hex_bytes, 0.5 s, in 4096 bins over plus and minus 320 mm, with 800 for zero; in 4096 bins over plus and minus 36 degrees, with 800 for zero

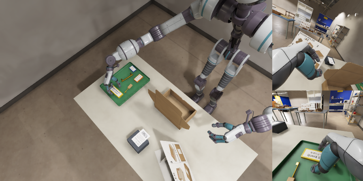R -325 1482 808, 38 85 -37, -70 1 -71, 49, tips 22 10 153, 22 105 155, 8 54 93. L 339 1211 356, -70 57 44, 54 1 84, 32, tips 21 -32 153, 30 -84 155, 6 -85 154. Base. Camera 2291, -9 88 47, 100 10 0

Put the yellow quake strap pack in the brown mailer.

7F080381D80080080096A800800800800800800800800800800800800800800800BA5800800800800800800800800800800800800
